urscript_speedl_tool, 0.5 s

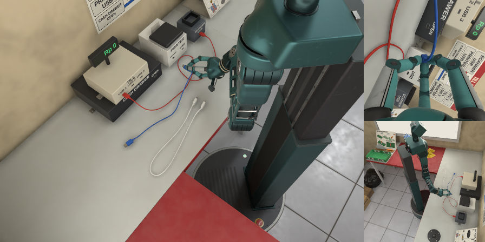R 3 1029 864, -90 30 33, -22 -94 24, 5, tips 0 -14 152, 12 7 152, -4 2 150. Base. Camera 1918, -3 87 50, 100 3 0

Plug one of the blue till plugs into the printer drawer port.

speedl(in_tool([-0.121, -0.012, 0.054, -0.15, 0.32, 0.59]), a=5)
rq_move(255)
set_thumb([0.000, 0.002, -0.002])
set_index([-0.003, -0.002, -0.003])
set_middle([0.003, -0.002, -0.003])
set_base([0.000, 0.000, 0.000])
